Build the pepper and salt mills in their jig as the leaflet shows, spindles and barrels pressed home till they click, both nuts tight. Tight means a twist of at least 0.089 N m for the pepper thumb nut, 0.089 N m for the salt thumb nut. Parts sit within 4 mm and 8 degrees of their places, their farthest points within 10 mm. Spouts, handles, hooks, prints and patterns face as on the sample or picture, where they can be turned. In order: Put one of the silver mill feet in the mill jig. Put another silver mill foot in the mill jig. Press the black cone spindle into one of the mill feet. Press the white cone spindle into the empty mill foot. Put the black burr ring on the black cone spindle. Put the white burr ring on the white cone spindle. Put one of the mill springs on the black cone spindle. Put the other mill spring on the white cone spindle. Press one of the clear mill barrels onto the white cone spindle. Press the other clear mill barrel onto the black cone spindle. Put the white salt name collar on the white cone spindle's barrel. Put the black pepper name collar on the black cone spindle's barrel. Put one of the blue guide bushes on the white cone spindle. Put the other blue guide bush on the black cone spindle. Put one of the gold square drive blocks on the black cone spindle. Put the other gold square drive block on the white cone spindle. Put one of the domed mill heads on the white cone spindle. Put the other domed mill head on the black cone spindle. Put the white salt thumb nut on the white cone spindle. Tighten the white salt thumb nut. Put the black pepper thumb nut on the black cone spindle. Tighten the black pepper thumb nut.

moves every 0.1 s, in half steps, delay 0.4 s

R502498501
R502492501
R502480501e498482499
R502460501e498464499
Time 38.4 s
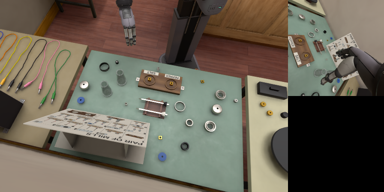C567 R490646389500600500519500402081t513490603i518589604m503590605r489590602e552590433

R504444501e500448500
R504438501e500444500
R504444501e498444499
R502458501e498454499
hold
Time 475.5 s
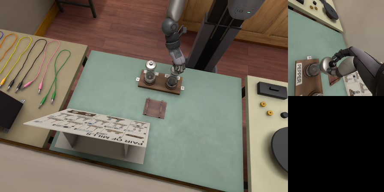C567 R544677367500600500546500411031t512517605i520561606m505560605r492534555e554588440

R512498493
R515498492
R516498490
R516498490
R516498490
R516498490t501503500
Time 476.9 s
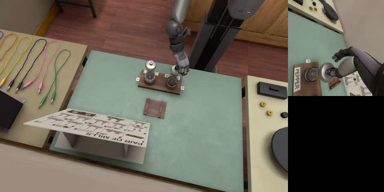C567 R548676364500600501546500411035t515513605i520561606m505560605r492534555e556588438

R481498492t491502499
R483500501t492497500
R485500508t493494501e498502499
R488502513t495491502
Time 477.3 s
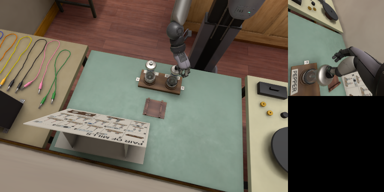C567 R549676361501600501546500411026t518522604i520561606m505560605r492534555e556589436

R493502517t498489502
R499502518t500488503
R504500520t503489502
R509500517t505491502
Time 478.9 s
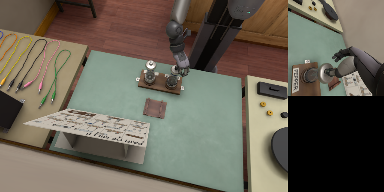C567 R548676362500600500546500411036t518512605i520561606m505560605r492534555e557588436

R482502505t490497500
R484502512t491494501
R489502515t493491502
R494502519t496488502
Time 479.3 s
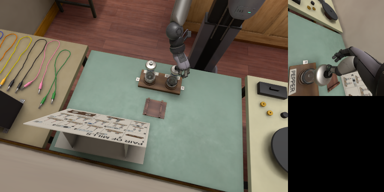C567 R548676360501600500546500411023t519525603i520561606m505560605r492534555e557589435

R502502520t500487502
R509500519t503488502
R514500515t505490501
R518498510t507494501
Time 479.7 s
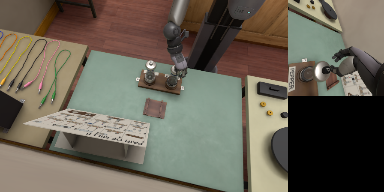C567 R545676360500600500546500411021t509527602i520561606m505560605r492534555e556589435

R519498506t508498501
R519498499t508502501
R516498495t507505500
R512498489t505508500
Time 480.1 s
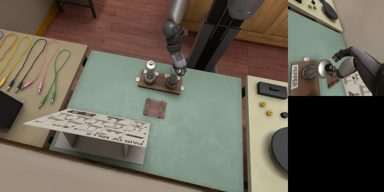C567 R545676363500600500546500411034t506514604i520561606m505560605r492534555e555589437

R507498485t502509499
R503498482t500510499
R496498484t498511499
R490498484t496511499
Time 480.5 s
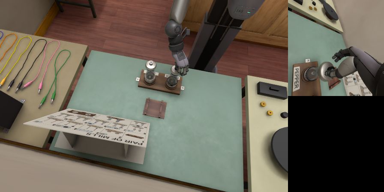C567 R548676363500600500546500411039t514509605i520561606m505560605r492534555e556588438

R485500489t494509499
R481500494t492507499
R481500501t490504499
R483500507t489498500
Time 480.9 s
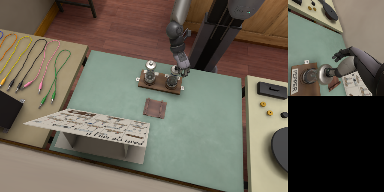C567 R549676361501600500546500411033t519515605i520561606m505560605r492534555e557589436

R488502513t490494500
R493502517t492491501
R498502520t496488502
R502500520t500487502
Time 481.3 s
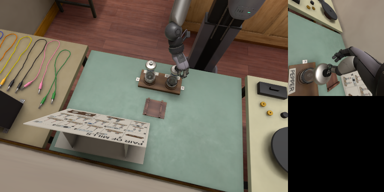C567 R547676360501600500546500411021t517527603i520561606m505560605r492534555e556589435

R509500517t503487502
R515500513t506490502
R519500508t508493502
R520498502t509498501
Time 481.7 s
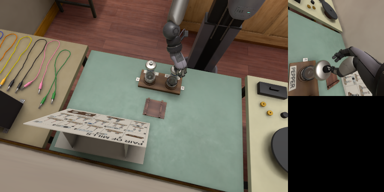C567 R545676361500600500546500411022t506526602i520561606m505560605r492534555e555589436

R518498495t509502501
R516498490t508505500
R510498486t506508500
R505498485t503510499
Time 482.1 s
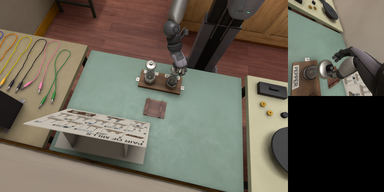C567 R546676363500600500546500411037t506511604i520561606m505560605r492534555e555588438

R501498484t500512499
R494500486t497512499
R489500488t495511499
R483500493t493508499
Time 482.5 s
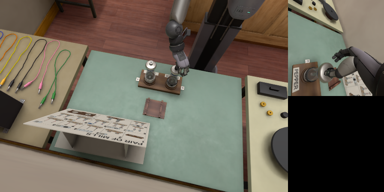C567 R548676363500600500546500411039t516509605i520561606m505560605r492534555e556588437

R480500496
R481500501t490502499e501502498
R482500505t488500500
R483500507t487497500
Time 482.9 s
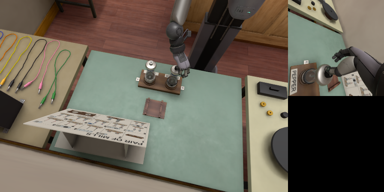C567 R548676361501600500546500411029t521519604i520561606m505560605r492534555e556589436

R499500498500500500500t485495501
Rt483493501
Rt481491501
Rt479492499
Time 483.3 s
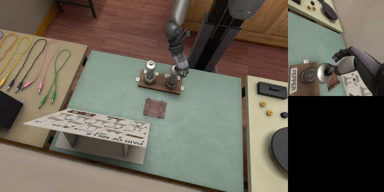C567 R547676361501600501546500411023t523525603i520561606m505560605r492534555e556589435

Rt478492499
Rt477492498
R490502497t477492498
R502502492t477491497
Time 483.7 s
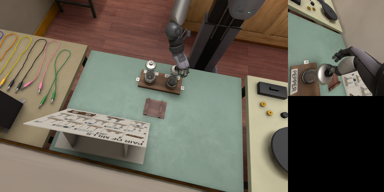C567 R548676361502600501546500411025t520523604i520561606m505560605r492534555e556589435

R512502487t476491497
R505502476t477492497
R488500469
R470500468
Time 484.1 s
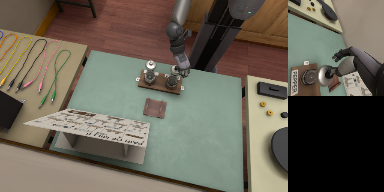C567 R549676361502600501545500411027t517521604i520561606m505560605r492534555e557589435

R456500472t483501497
R446500479t481503497
R439500488t479506497
R450506506t497504499
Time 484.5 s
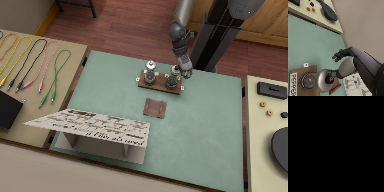C567 R551676359502600501545500411036t510512604i520561606m505560605r492534555e558589433

R466498521t513504502
R479494533t516503502
R488496538
R494498540
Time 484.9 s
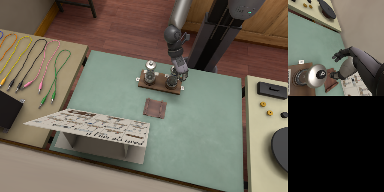C567 R544677356501600501545500411034t496514602i520561606m505560605r492534555e556592431

R504500541
R519498535t501500500
R527500527
R524498516
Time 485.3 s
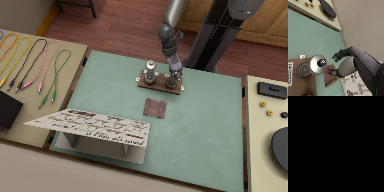C567 R540676360501600500546500411031t510518604i520561606m505560605r492534555e554592434

R514500508
hold
hold
hold
